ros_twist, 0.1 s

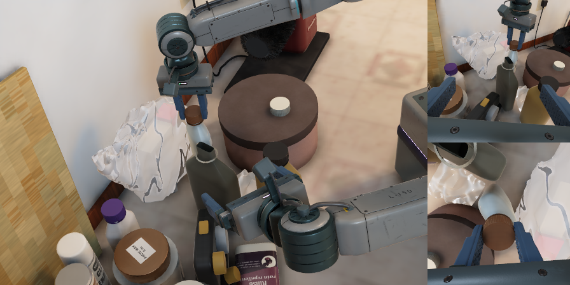R 664 -382 243, 0 0 -100, 91 -42 0, 38. L 661 -30 385, 17 -90 -40, -98 -17 -4, 110. Camera 783 556 1110, -11 -69 -72, -94 30 -15

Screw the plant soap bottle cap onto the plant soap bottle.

right_twist: {linear: {x: -0.009, y: 0.002, z: 0.246}, angular: {x: 0.00, y: 0.00, z: 0.00}}
right_gripper: {position: 0.028}
left_twist: {linear: {x: 0.000, y: 0.000, z: 0.000}, angular: {x: 0.00, y: 0.00, z: 0.00}}
left_gripper: {position: 0.110}
